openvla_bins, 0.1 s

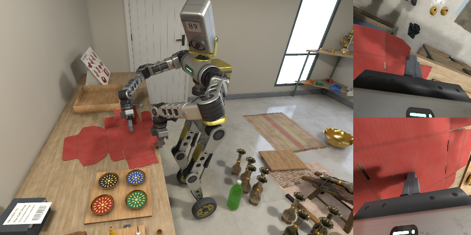R -269 73 1178, 16 98 9, 38 3 -92, 0. L -84 143 1029, -3 86 52, 38 49 -79, 0. Base. Camera 706, 3 -85 -53

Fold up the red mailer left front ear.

128 128 128 128 128 128 0 123 116 134 128 129 128 0 128 128 128
